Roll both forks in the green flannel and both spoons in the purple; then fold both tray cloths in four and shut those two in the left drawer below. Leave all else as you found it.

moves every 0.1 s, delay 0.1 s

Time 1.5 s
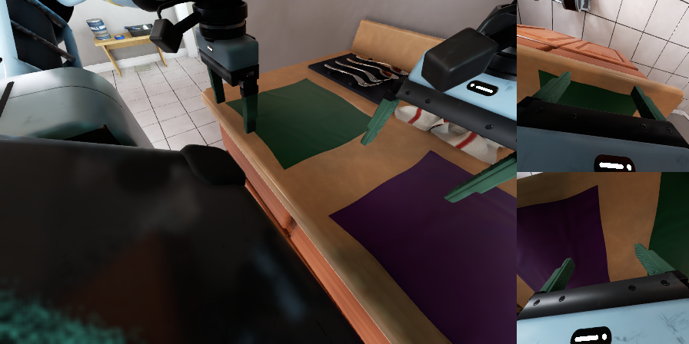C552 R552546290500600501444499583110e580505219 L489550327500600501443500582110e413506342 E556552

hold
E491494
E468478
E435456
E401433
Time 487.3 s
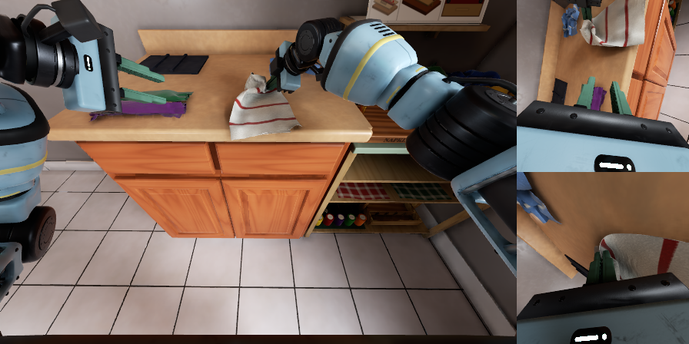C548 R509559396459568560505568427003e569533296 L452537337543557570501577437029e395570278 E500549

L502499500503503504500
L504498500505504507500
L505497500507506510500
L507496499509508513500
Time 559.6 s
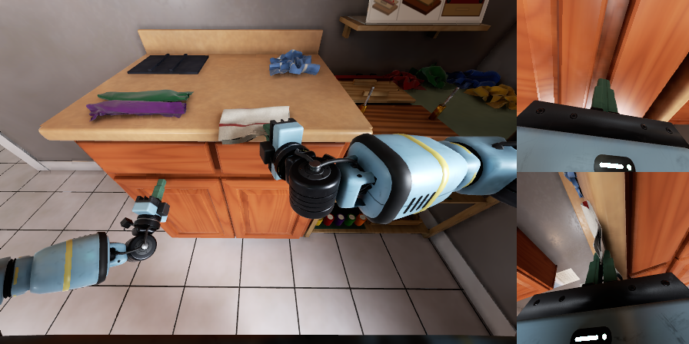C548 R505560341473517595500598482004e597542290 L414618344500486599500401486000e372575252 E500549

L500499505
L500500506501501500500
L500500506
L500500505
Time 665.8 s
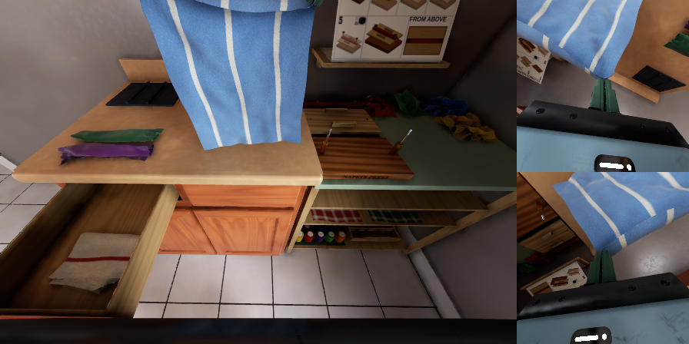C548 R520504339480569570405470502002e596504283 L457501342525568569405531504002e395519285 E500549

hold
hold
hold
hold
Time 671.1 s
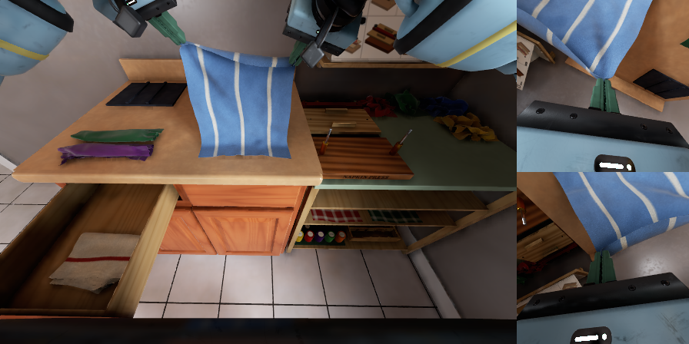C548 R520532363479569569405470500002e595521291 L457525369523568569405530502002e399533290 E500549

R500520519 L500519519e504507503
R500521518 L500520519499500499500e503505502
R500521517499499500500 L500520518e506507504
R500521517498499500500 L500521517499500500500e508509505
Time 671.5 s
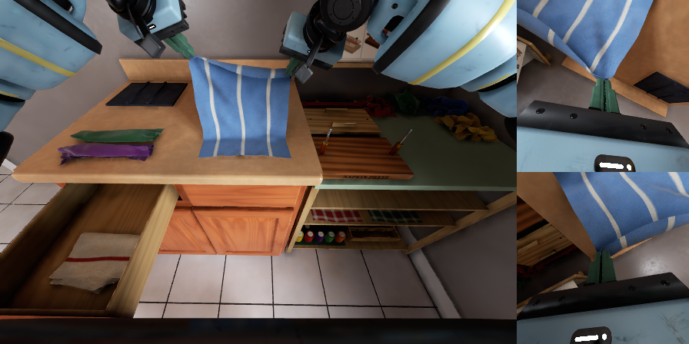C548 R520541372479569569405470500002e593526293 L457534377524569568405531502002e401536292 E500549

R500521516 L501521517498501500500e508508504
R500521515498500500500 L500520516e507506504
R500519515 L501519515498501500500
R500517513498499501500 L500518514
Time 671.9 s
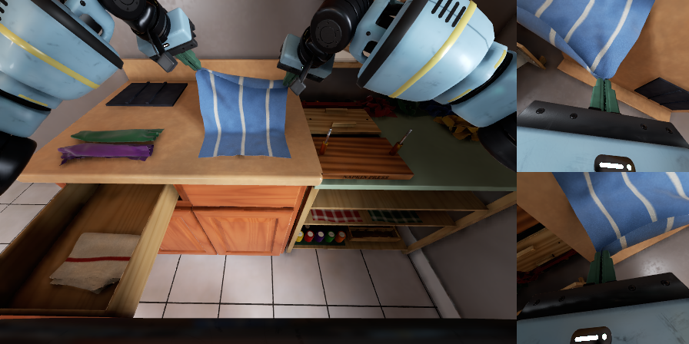C548 R520550379478571567404470500002e590531295 L457543384525571566405531503002e404539293 E500549

R500514512498499501500 L500514513498500499500
R500512509e495503502 L500511510
R500509506499500500500e495500502 L500508507499500500500
R500503503 L500505503
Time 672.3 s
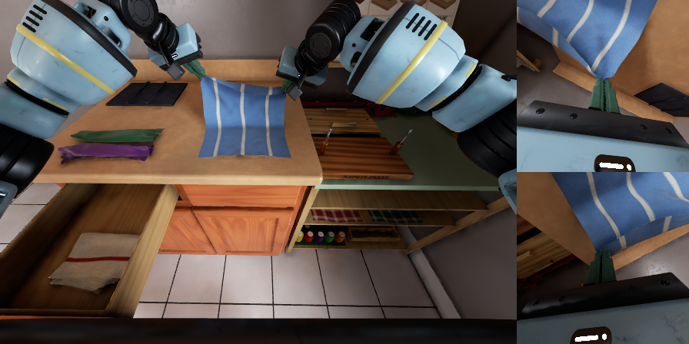C548 R520556383477573565405470500002e587533295 L457549389525572564405531502002e407540294 E500549

hold
R500501500
hold
hold
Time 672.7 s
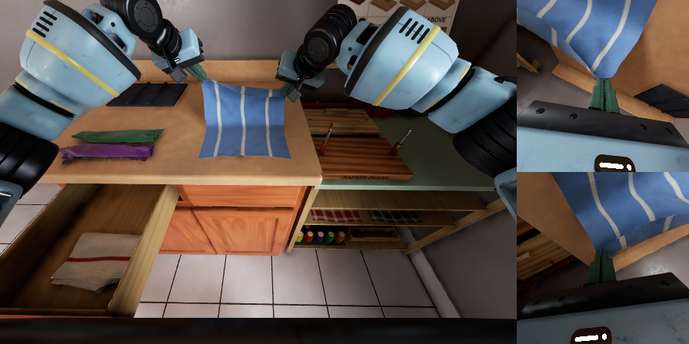C548 R520557384477573564405470501002e587533296 L457550390525573564405531502002e408541295 E500549

hold
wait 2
R500501496499499500500 L500501496499501499500
R500502492498498501500 L500503491497502499500
R500504487496497502500 L499505486495503499500
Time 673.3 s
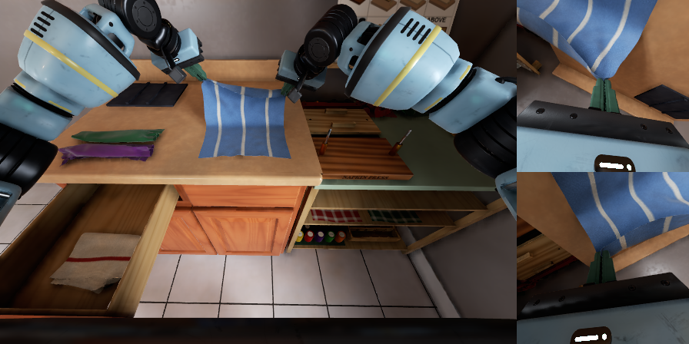C548 R520558382476574563405469500002e588534295 L457551388526574562405532503002e407541294 E500549

R500505484493496502500 L499506483494504498500
R500506482492495503500 L500507480493505497500
R499507481492495503500 L500508479492505497500
R500508481492494503500 L500510478491506497500
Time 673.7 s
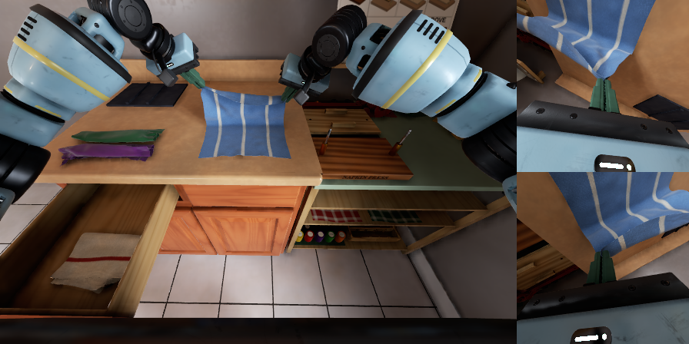C548 R520560375469579553406466497002e592535294 L457554380533578553407536505002e403544292 E500549

R500509481491494504500 L500512479490506496500
R500510482490494504500 L500513479490506496500
R500510483490493504500 L499513480491507496500
R500510483491493504500e508504497 L499514481491507497500
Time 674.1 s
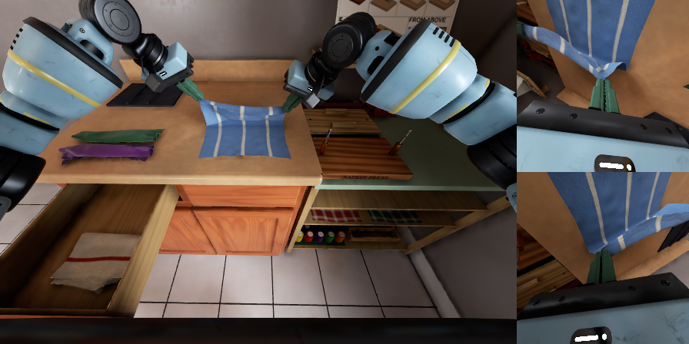C548 R520564367460583539409460493002e595539293 L457559370542582538410542509002e399547291 E500549

R500511483492494504500e507505497 L500515481491506497500e492506496
R500511484492494504500 L500515482492506497500e493506496
R500512485493494504500 L500514483493506496500
R500513486493494503500 L500518484492506496500
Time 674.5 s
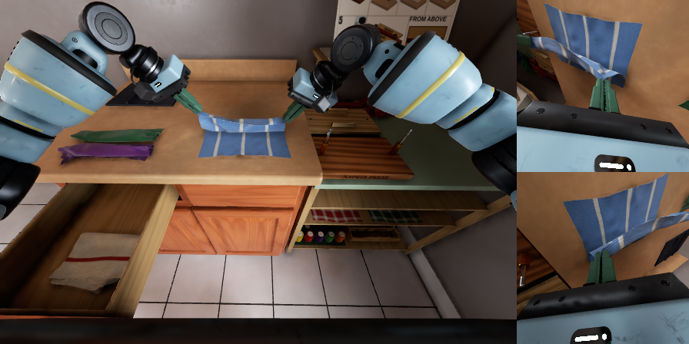C548 R520569360453584525412453490002e598541292 L457565362549584524413548512002e397550289 E500549

R500513486493494503500 L499517485492506497500
R500513486493494503500 L499517485493506497500
R500514487493494503500 L500517485493506497500
R500513488493495503500 L500516487493506497500
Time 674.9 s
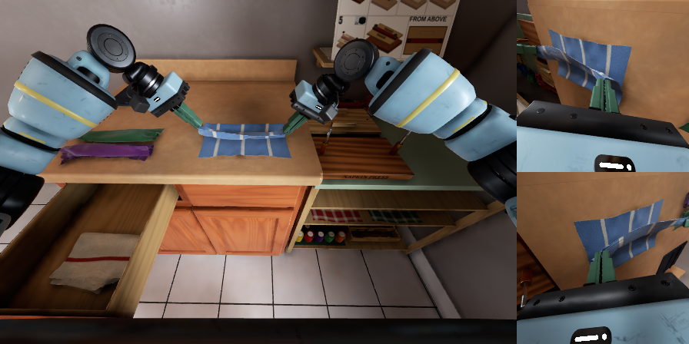C548 R520574354447584512415449487002e599546291 L457573356555583511416553514002e395555287 E500549

R500512489493496503500 L500515489493505498500
R500510491495497502500 L500513490495504498500
R500507493497497501500 L500509493497502499500
R500503496
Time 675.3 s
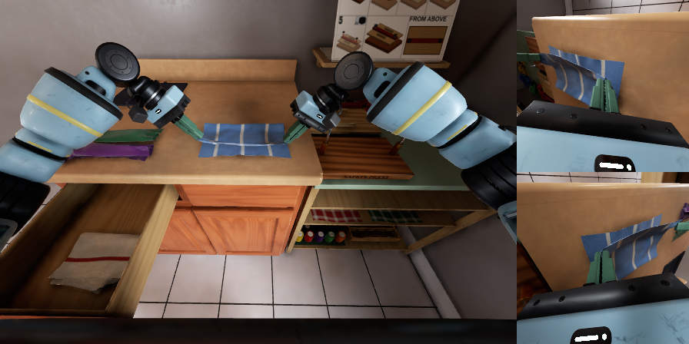C548 R520579350444583503417445487002e600549291 L457578351557582501419557514002e395558286 E500549

R500501499 L500501499
hold
hold
hold
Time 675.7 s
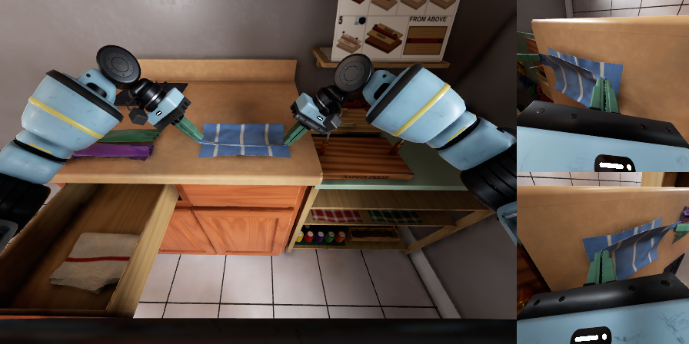C548 R520579349444583502417445487002e600549291 L457578351557582501419556514002e395558286 E500549

hold
R500501499500500501500 L500502499500500499500
R500502499 L500503499
R500503498499500501500 L500504498499501499500
R500503497499500501500 L500504498499501499500
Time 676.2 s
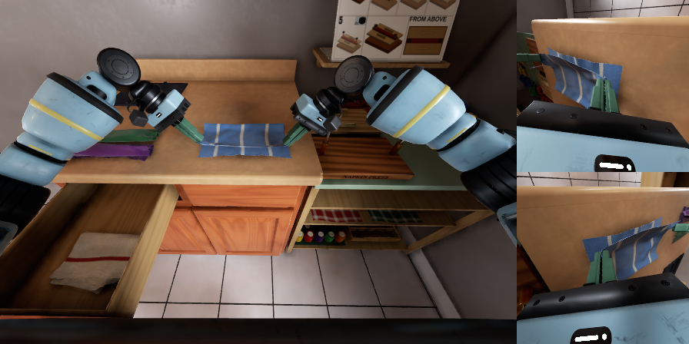C548 R520580349443582502418444487002e600550290 L457579351558581500419557514002e395559286 E500549

R500504497499500501500 L500506497499500499500
R500503497499500502500 L500506497499500498500
R500503498 L500505498
R500503498499500501500 L500504498
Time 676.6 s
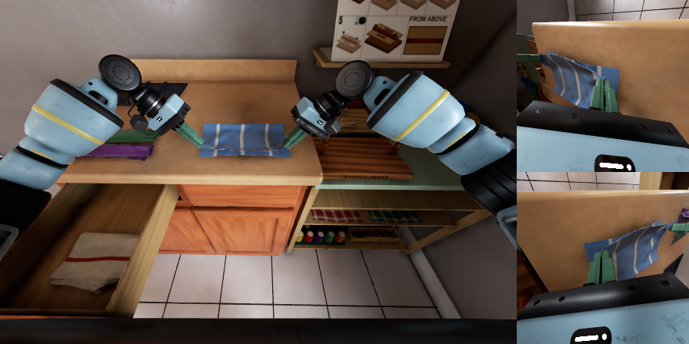C548 R520581348442581501419442488002e601551290 L457582350560580499420559514002e394561285 E500549

R500504498499499501500 L500505497499501499500
R500504497499499502500 L500505497499501498500
R500504497 L500505498499500498500
R500504498499500502500 L500505498499500498500
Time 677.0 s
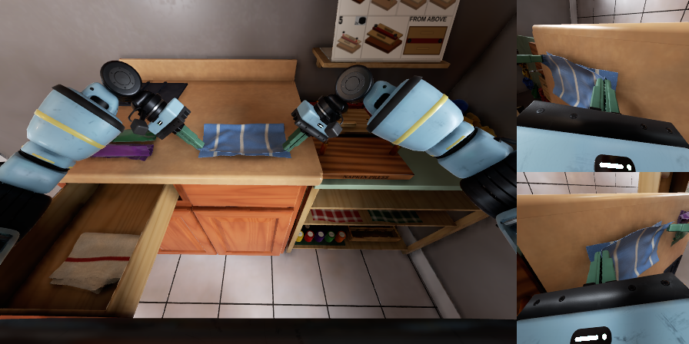C548 R520583347440580499420441488002e602553289 L457584349561579498422561513002e393563284 E500549

R500503498 L500505498
R500503498499499501500 L500505498499501499500
R500503498 L500504498
R500502499500500501500
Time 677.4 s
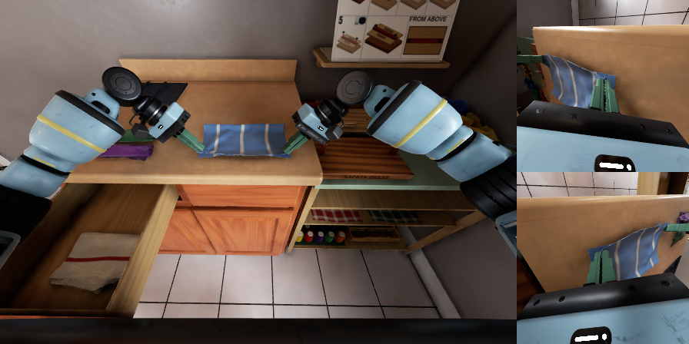C548 R520584346439579498421439488002e602554289 L457586348562578496423562513002e393564283 E500549

hold
hold
hold
R500500500500500500514 L500500500500500500515
hold
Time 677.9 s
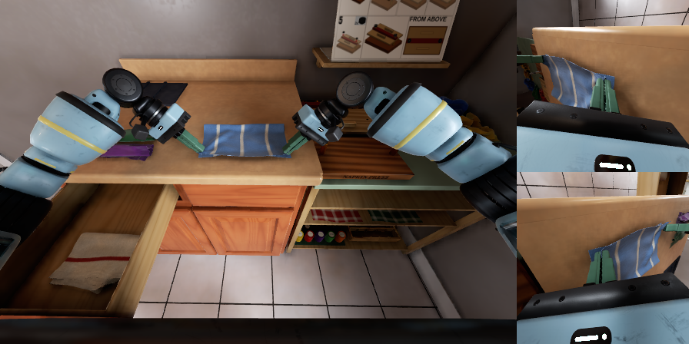C548 R520584346439579498422439488007e603555288 L457586348562578497423562513004e393564283 E500549

hold
hold
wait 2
R502499500 L499499500
R504498500 L497498500
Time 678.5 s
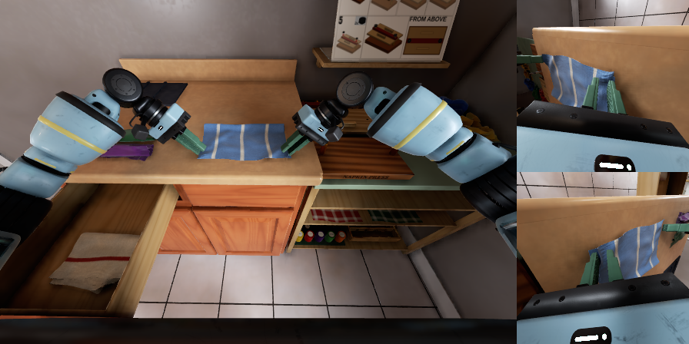C548 R520584346439579498422439488016e603555288 L457586348562578496423562513017e393564283 E500549

R505496500 L495496500
R507495500500500500503 L493494500
R508493500 L492493500
R509492500500500499500 L491492499500499500504
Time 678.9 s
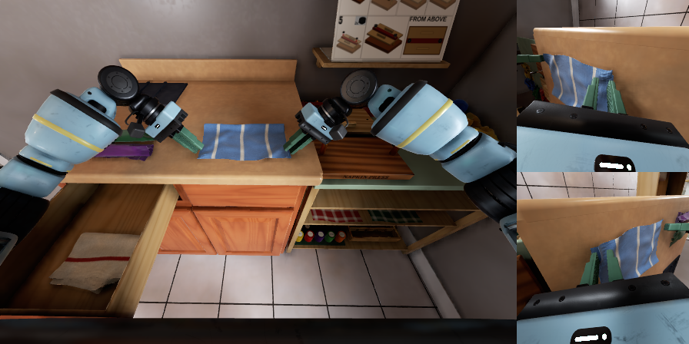C548 R523582346439579498422439488019e605554287 L454584348562578497423562513017e392563283 E500549

R510490501500501497500 L490491500501498502500
R511488501501502495504e505486499 L488488501502497505500
R512485502502503494500 L488486501502496506500
R512484502503504493500 L488485501502496506505
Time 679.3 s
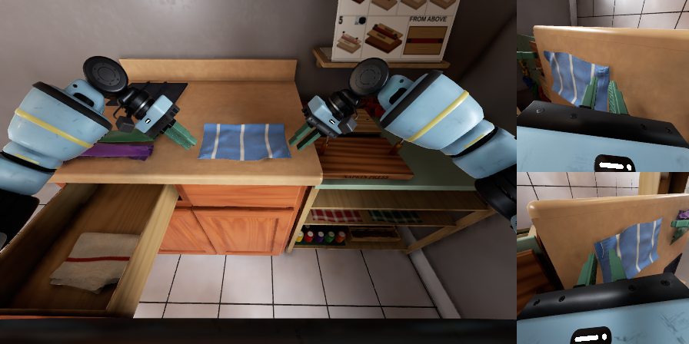C548 R527578346443582500419443489023e607548287 L450579348559581500420558512021e389560282 E500549

R510483502503504492500 L489484501503496508500
R509482502504505491505 L489482502504495509500
R508481503504505490500 L490481502505495511500e495481500
R506480503505505489500 L490481502506495512504
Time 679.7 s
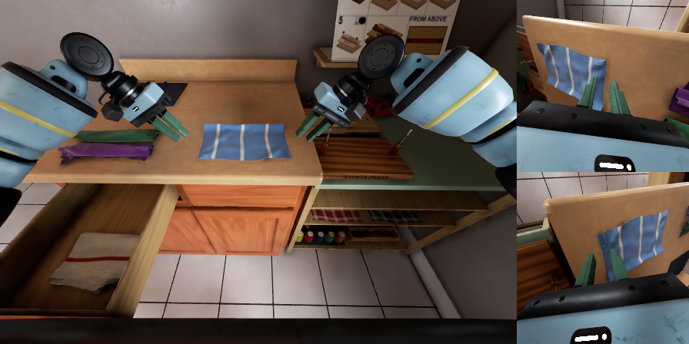C548 R532570347454588509411454493028e607541287 L445572348548587508413548508026e387553282 E500549

R505481503505505488500 L491481502506495512500
R504483503505505488500 L492483503505495511500
R503486503504504491500 L495486502504496508500
R503489502503502495503 L496490501503498505500
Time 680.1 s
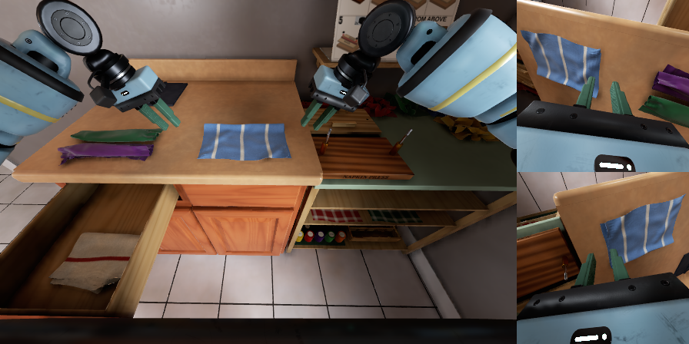C548 R534562348470594518405470497028e604534289 L441564349532593518405532505030e387547283 E500549

R501494500501501498500 L498494501501499503500
R500498500500500499500
L500500500500500500500
hold
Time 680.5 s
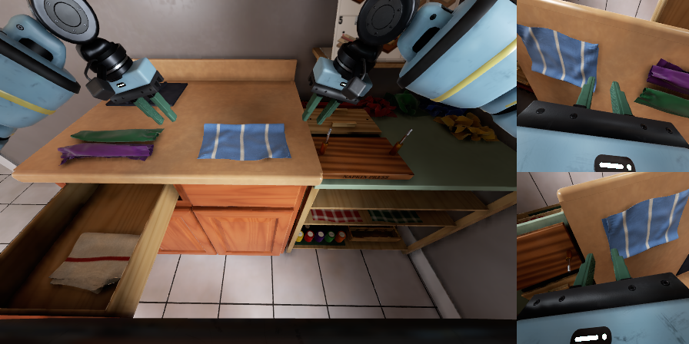C548 R534560349474594520404474497031e603532289 L441562350529594519404528504030e387546283 E500549

L500500500
hold
hold
hold
R502499497501502500500 L504500500500502501500
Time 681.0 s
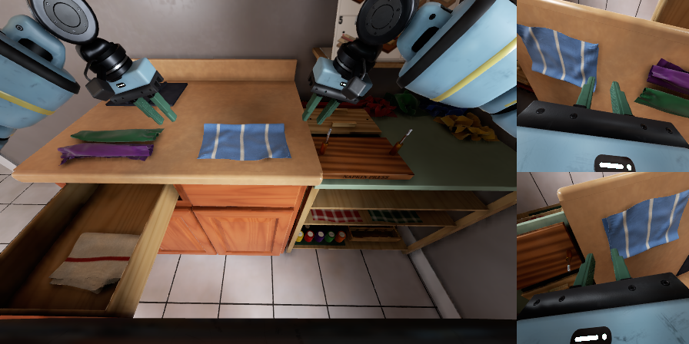C548 R534560349473594520404473497031e603532289 L440562350529594520404528504030e387546283 E500549

R504497494502505499500 L509500501501505502500
R507494491503510498500e509492494 L515500501501509504500
R509493488504514497500e511489492 L518501502501513506503
R511493486504516497500 L521501502501515507500
